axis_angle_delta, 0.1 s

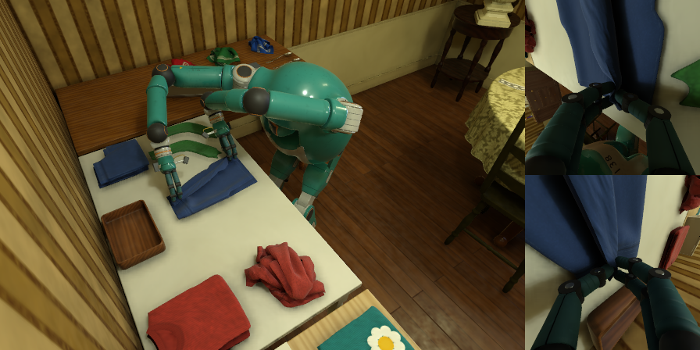R 612 -135 36, 35 61 -71, 21 69 69, 0, tips 0 -7 145, 12 11 146, -12 8 148. L 330 -118 36, 22 61 -77, -26 -72 -64, 0, tips 0 11 145, 12 -4 146, -12 -4 146. Base. Camera 1061 620 958, -55 -44 -71, -62 79 -1

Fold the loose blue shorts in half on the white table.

right position: 0.0 0.0 0.1; rotation: -0.71 0.06 -0.70 0.1; thumb: 0.0 2.5 -1.6; index: 0.0 -1.8 -0.9; middle: 0.0 -2.4 -1.3
left position: -0.1 0.0 0.1; rotation: -0.78 0.57 -0.27 0.1; thumb: 0.0 -2.5 -1.5; index: 0.0 1.9 -1.1; middle: 0.0 1.8 -1.1
base: 0.0 0.0 0.0
